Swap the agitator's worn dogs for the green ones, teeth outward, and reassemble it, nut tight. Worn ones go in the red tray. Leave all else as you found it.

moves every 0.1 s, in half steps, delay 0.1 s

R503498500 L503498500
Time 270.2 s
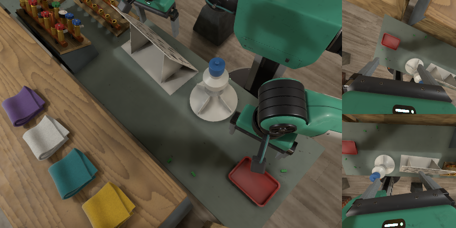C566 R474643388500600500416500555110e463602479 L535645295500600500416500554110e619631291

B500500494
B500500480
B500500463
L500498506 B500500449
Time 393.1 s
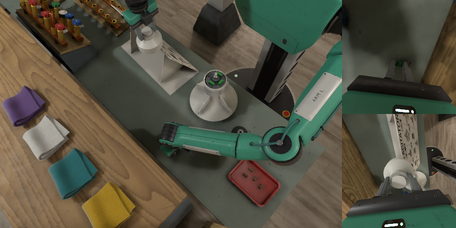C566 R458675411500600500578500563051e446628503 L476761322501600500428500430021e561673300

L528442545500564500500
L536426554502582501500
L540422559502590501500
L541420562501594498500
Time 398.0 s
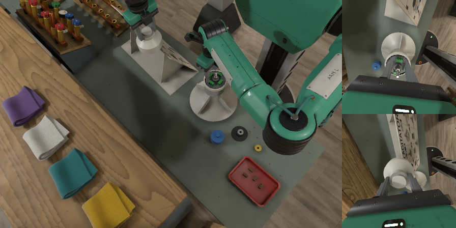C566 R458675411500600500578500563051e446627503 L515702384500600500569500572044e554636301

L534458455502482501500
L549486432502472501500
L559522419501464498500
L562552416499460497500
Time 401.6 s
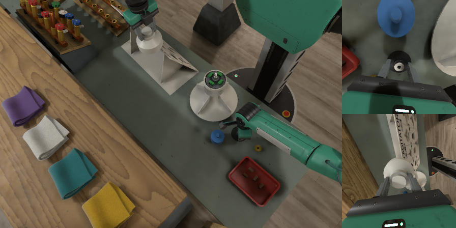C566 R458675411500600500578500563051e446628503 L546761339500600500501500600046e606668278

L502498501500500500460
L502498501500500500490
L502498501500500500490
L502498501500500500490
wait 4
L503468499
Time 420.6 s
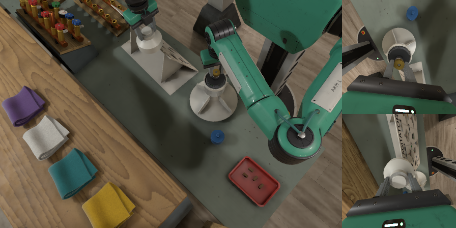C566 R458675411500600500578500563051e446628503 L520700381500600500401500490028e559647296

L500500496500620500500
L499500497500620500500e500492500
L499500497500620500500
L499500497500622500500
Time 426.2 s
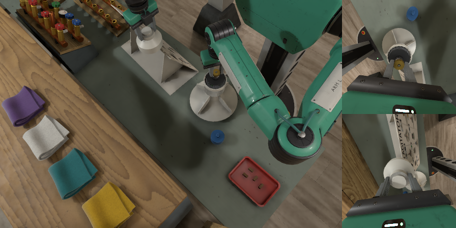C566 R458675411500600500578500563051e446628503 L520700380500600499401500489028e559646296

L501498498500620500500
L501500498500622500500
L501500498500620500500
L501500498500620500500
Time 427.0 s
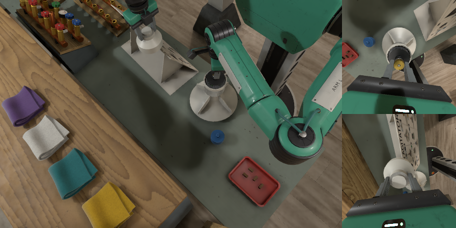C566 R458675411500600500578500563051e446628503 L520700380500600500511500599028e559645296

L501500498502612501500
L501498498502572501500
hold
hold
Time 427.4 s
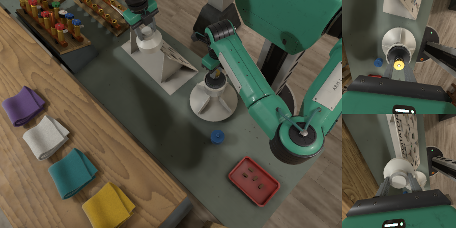C566 R458675411500600500578500563051e446629503 L520700380500600500576500565028e560644296

L502498501500500500500
hold
hold
L502498501500450500515
L502498501500400500509
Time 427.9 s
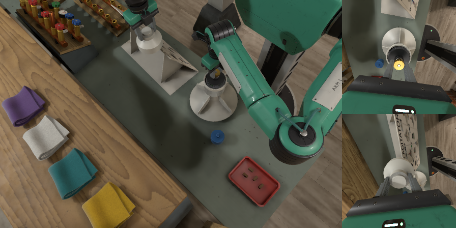C566 R458675411500600500578500563051e446629503 L520700380500600500575500566030e559644296

L503498499500380500500
L503498499500378500500
L503500499500378500500
L503500499500378500500
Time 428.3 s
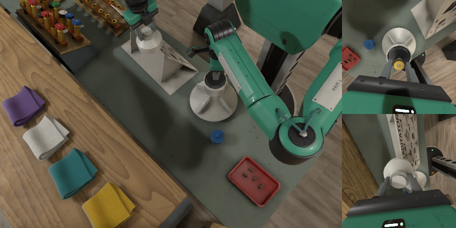C566 R458675411500600500578500563051e446629503 L520700380500600500496500600037e559644296

L503498499499380502500
L504498500497380501500
L504498500500380500500
L503498499500378500500e501496498
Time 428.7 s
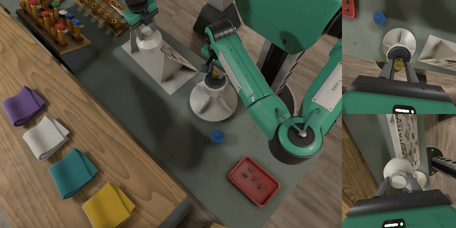C566 R458675411500600500578500563051e446629503 L520700380500600499420500560037e559645296

L503498499500380500500
L502498501500380500500
L503500502500380500500
L504500500500380500500
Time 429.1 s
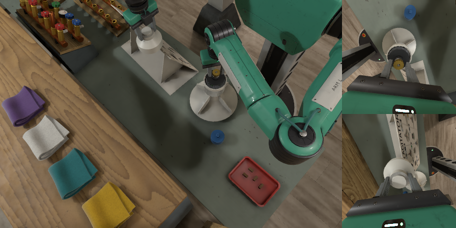C566 R458675411500600500578500563051e446629503 L520700380500600500403500475037e559645296

L503498499499378502500
L503498499497378501500
L503498499498380499500
L503498499500380500500
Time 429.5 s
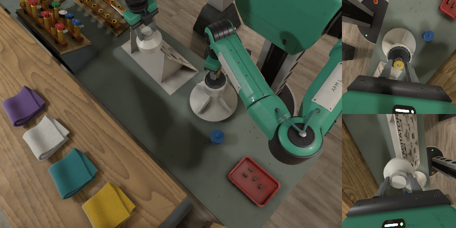C566 R458675411500600500578500563051e446629503 L520700380500600500460500408037e559645296

L503498499500380500500
L504500500500380500500
L504500500499378502500e500494500
L502498501499378502500
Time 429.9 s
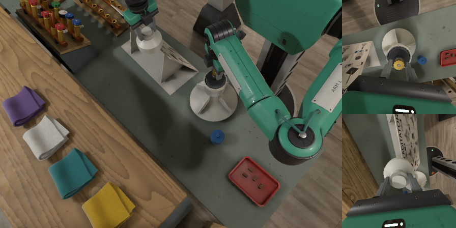C566 R458675411500600500578500563051e446629503 L520700380500600500546500411037e560646296

L502498501498380499500
L503498499500384500500
L503498499500404500500
L503498499500434500463
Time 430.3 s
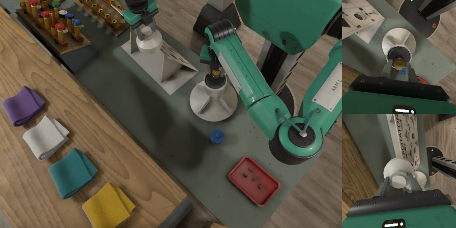C566 R458675411500600500578500563051e446629503 L520700380500600500597500478037e559645296

L504500500500488500500
L504500500500540500500
L502500501500582500500
L502500501500608500500
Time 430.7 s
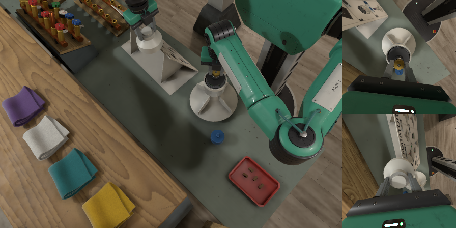C566 R458675411500600500578500563051e446629503 L520700380500600500597500475028e560645296

L502500501500620500500
L502500501502622501500
L503500499502620501500
L503500499500620500500
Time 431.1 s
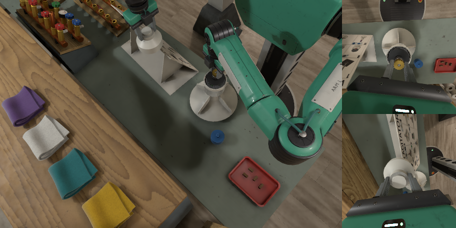C566 R458675411500600500578500563051e446629503 L520700380500600500543500410028e559645296

L503500499502620501500
L503500499503622499500e501494498
L503500499501622498500
L503500499501622498500
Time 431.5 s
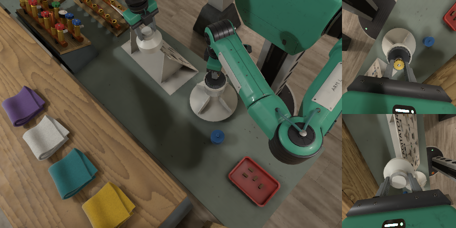C566 R458675411500600500578500563051e446629503 L520700380500600499456500410028e559645296

L503500499503622499500
L503500499503620499500
L503500499501620498500
L503500499500620500500
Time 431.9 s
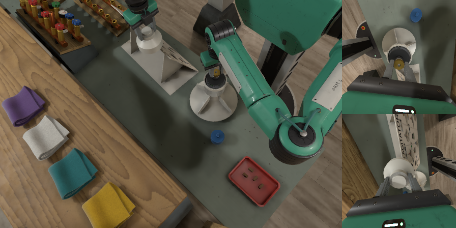C566 R458675411500600500578500563051e446629503 L520700380500600500402500478028e559645296

L501500498500620500500
L501500498500622500500
L501500498500622500500
L501500498500622500500e500494500
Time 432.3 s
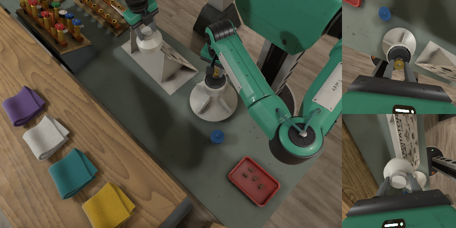C566 R458675411500600500578500563051e446629503 L520700380500600500422500562028e559645296

L501500498500620500500
L501500498500620500500
L500500500500622500500
L500500500500622500500
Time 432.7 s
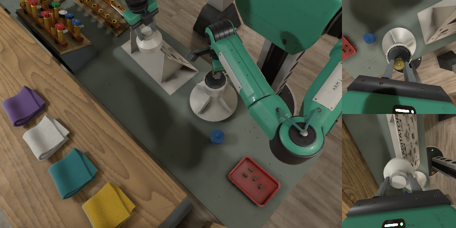C566 R458675411500600500578500563051e446629503 L520700380500600500500500600028e559644296

L500500500502620501500
L500500500502612501500
L500500500500572500500
hold
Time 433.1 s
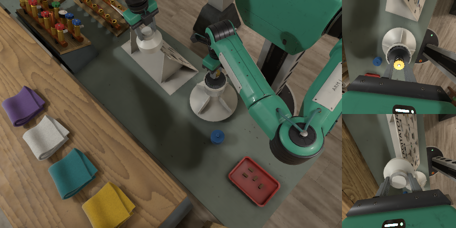C566 R458675411500600500578500563051e446629503 L520700380500600500574500567028e560644296

hold
hold
L503498499500500500500
hold
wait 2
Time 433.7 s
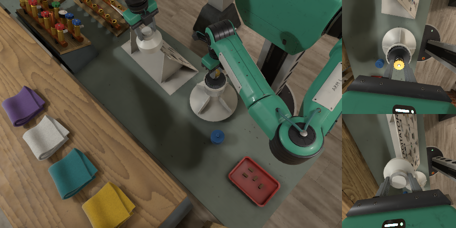C566 R458675411500600500578500563051e446629503 L520700380500600500577500563028e559644296

L503498499500500500500
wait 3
L502498501500450500514
L502500501500400500508
L502500501500380500500
L503498499500378500500
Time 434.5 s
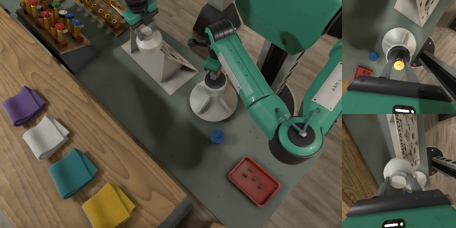C566 R458675411500600500578500563051e446629503 L520700380500600500541500591036e559645296

L503498499500378500500
L503498499500380500500
L503498499500380500500
L504500500500378500500
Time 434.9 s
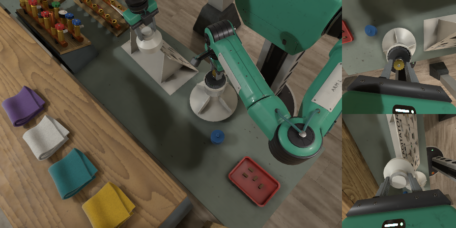C566 R458675411500600500578500563051e446629503 L520700380500600500454500589036e559645296

L504500500499378502500
L503498499499380502500e501494498
L502498501500380500500
L503498499500380500500
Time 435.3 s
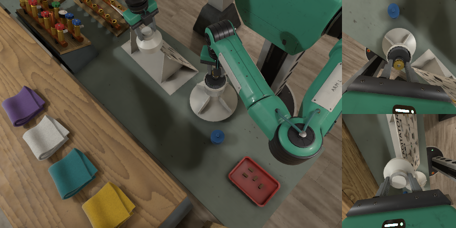C566 R458675411500600500578500563051e446629503 L520700380500600500402500519036e559645296

L504498500500380500500
L504498500500378500500
L503500499500378500500
L503500499498380499500
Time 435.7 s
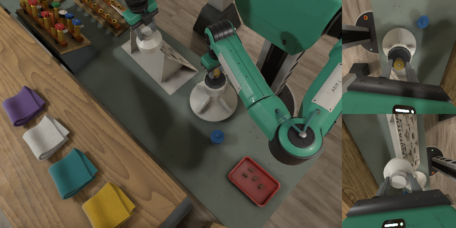C566 R458675411500600500578500563051e446629503 L520700380500600500424500435036e559646296

L503498499498380499500
L502498501499378502500
L502498501499380502500
L504498500500380500500
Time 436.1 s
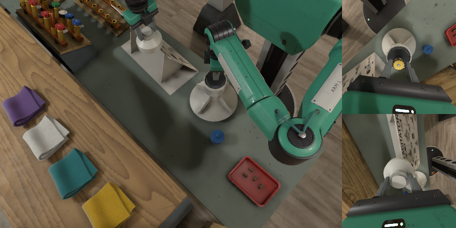C566 R458675411500600500578500563051e446629503 L520700380500600500503500400036e559646296

L504498500500378500500
L503500499498380499500
L502500501498380499500
L502498501500382500500e501494498
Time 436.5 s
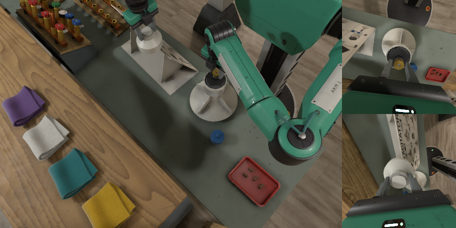C566 R458675411500600500578500563051e446629503 L520700380501600500580500440036e560647296

L503498499499404502500
L504498500500434500463
L504498500500488500500
L503498499500538500500
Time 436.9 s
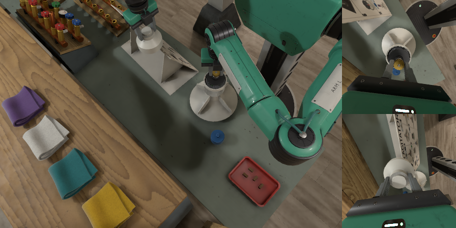C566 R458675411500600500578500563051e446629503 L520700380500600500600500496029e560646296

L503498499500582500500
L503498499500608500500
L503500499500618500500
L503500499500620500500
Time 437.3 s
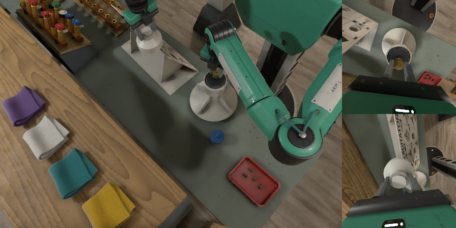C566 R458675411500600500578500563051e446629503 L520700380500600500578500437028e559646296

L503500499502620501500
L503500499502622501500
L503500499502622501500
L503500499502622501500e501492498
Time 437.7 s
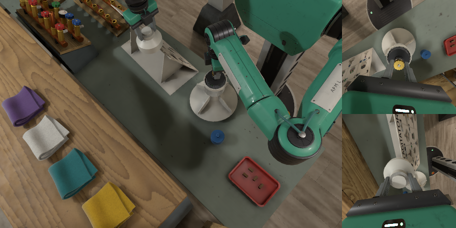C566 R458675411500600500578500563051e446629503 L520700380500600500499500400028e559646296

L503500499503620499500
L503500499503620499500
L503500499503620499500
L503500499503622499500
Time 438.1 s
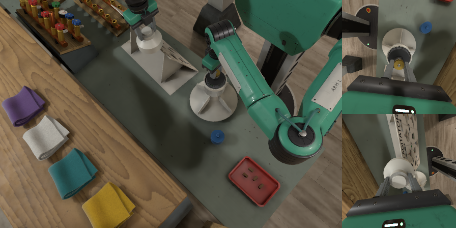C566 R458675411500600500578500563051e446629503 L520701380500600499422500438028e559645296

L503500499501620498500
L503500499500620500500
L503500499500622500500
L503500499501622498500e501494498
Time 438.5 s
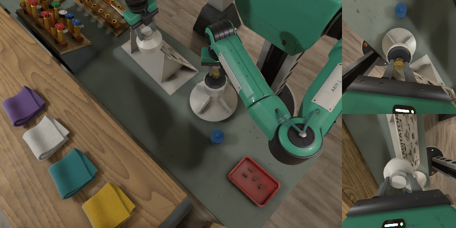C566 R458675411500600500578500563051e446629503 L520701380500600500402500522028e559646296

L503500499501620498500
L503500499500620500500
L503500499500622500500
L503500499500620500500
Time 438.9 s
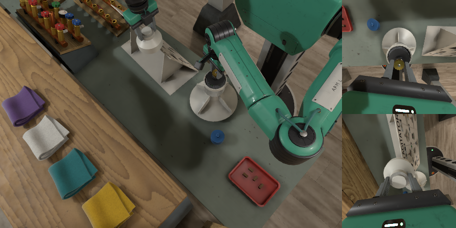C566 R458675411500600500578500563051e446629503 L520701380500600500456500590028e560645296

L503500499500622500500
L503500499500622500500
L503500499500622500500
L503500499500612500500
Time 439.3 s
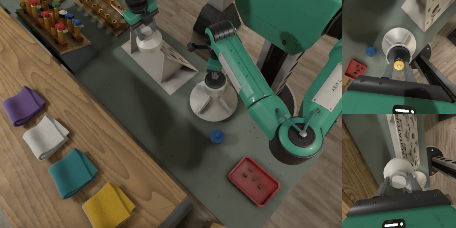C566 R458675411500600500578500563051e446629503 L520701380500600500543500590028e559645296

L503500499500572500500
hold
hold
hold
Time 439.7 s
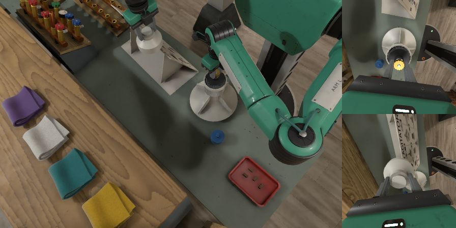C566 R458675411500600500578500563051e446629503 L520701380500600500577500564028e559645296

L502498501500450500514
L502498501500400500508e501496498
L503498499500382500500
L503498499500380500500
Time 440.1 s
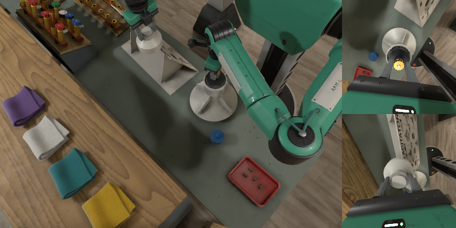C566 R458675411500600500578500563051e446629503 L520701380500600500540500592036e559645296

L503500499500378500500
L503498499500378500500
L503498499500380500500
L504498500500380500500
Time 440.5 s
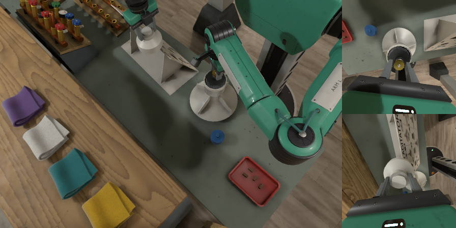C566 R458675411500600500578500563051e446629503 L520701380500600500453500588036e559645296

L504498500499380502500
L502498501499378502500e498494499
L502500501500378500500
L503498499500380500500
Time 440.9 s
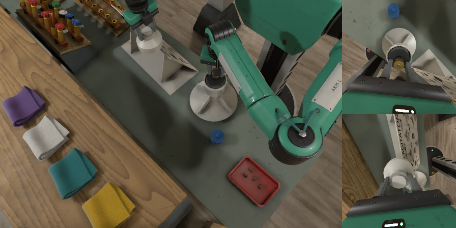C566 R458676411500600500578500563051e446629503 L520701380500600500402500519036e559645296

L503498499500380500500
L504498500500378500500
L504500500500378500500
L503500499500380500500
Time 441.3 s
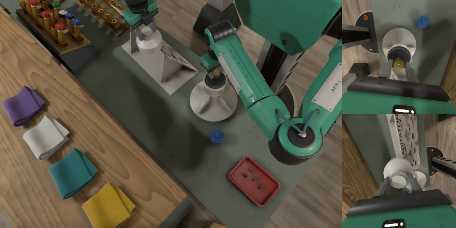C566 R458675411500600500578500563051e446629503 L520701380500600500424500435036e559645296

L503498499498380499500
L503498499498378499500
L503498502499378502500
L502498501499380502500
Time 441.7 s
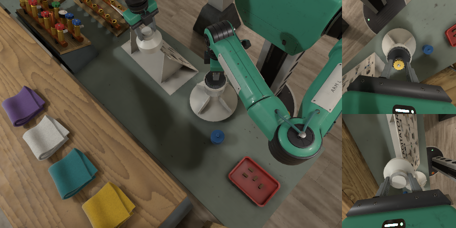C566 R458675411500600500578500563051e446629503 L520701380501600500504500400036e559646296

L503498499500380500500
L503500499500380500500
L504500500498380499500
L503498502498384499500
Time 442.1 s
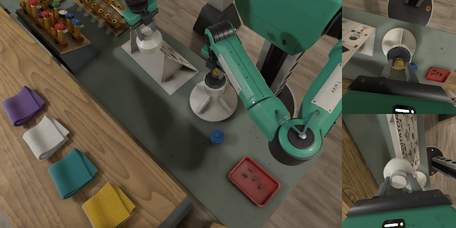C566 R458675411500600500578500563051e446629503 L520701380500600500580500440036e560647296

L502498501500404500500
L503498499500434500463
L503498499500486500500
L503500499500538500500
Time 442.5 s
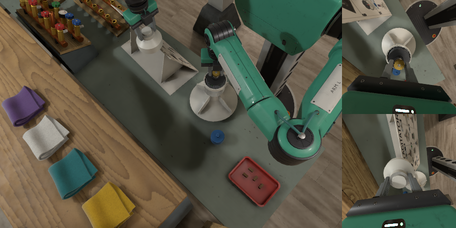C566 R458675411500600500578500563051e446629503 L520701380500600500600500496029e560647296

L502500501500582500500
L502500501502608501500
L503500499502620501500e501492498
Re498498499 L503500499502622501500
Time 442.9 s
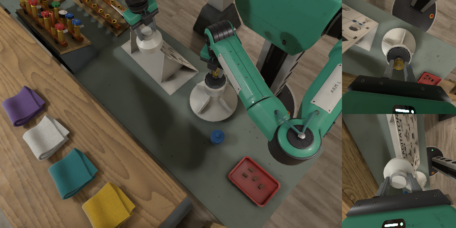C566 R458675411500600500578500563051e446629503 L520701380501600500578500438028e559647296

L503500499502622501500
L503500499502620501500
L503500499502620501500
L503500499502622501500
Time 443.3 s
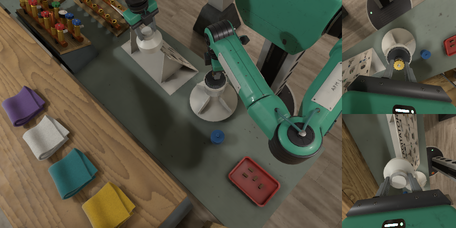C566 R458675411500600500578500563051e446629503 L520701380501600499500499400028e559645296

L503500499503620499500
L503500499503622499500
L503500499503620499500
L503500499503620499500
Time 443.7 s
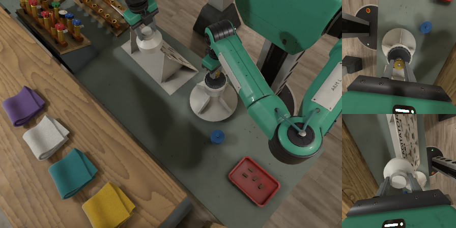C566 R458675411500600500578500563051e446629503 L520701380500600499421499438028e559645296

L503500499501620498500
L503500499501622498500
L503500499501622498500
L503500499500622500500
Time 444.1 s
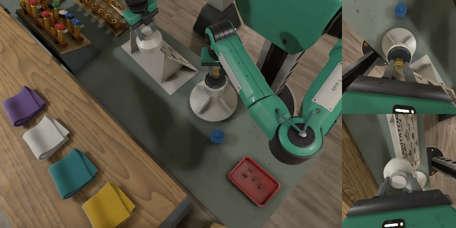C566 R458675411500600500578500563051e446629503 L520701380500600500402500522028e559645296

L503500499500622500500
L503500499500616500500
L503498499500470500500
L504498500
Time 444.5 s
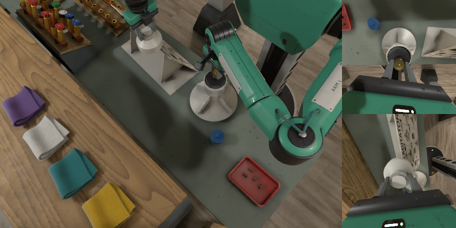C566 R458675411500600500578500563051e446629503 L520701380500600500445500584029e560645296

hold
hold
hold
L504498500500500500518
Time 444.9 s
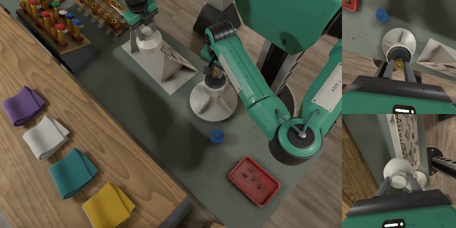C566 R458675411500600500578500563051e446629503 L520701380500600500420500560028e560646296

hold
hold
L503494499
L503474499
